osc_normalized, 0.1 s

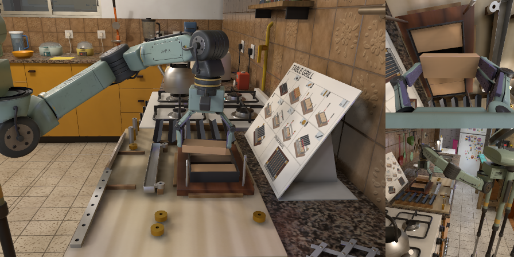R 706 -149 92, -2 0 -100, -93 36 2, 109. Base. Camera 481 -860 401, 25 91 -34, 97 -26 1

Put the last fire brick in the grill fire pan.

[0.029, -0.013, -0.027, 0.001, -0.006, 0.054, -0.64, 0.000, 0.000, 0.000]
